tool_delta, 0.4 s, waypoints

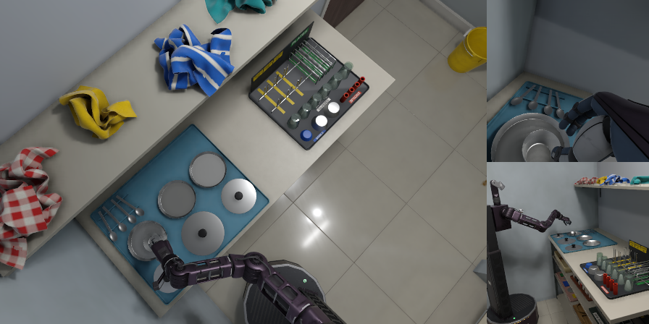R -334 1145 -102, -40 92 -5, -48 -16 86, 22, tips 12 23 104, 20 57 105, 5 57 105, -8 34 56, -18 33 50. Base. Camera 1290, 0 98 21, 100 0 0

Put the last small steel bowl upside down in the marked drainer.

R498501500500500500501t500500500i500500500m500500500r500500499l500500500 B500506503
